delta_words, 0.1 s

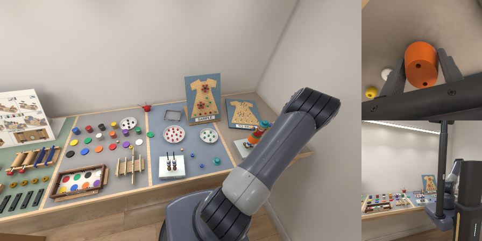R 544 671 463, 0 100 0, -98 0 18, 49. Base. Camera 700, 0 74 67, 100 0 0

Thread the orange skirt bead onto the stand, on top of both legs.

R left 2 up 39 cw 2 close 11 B500500500
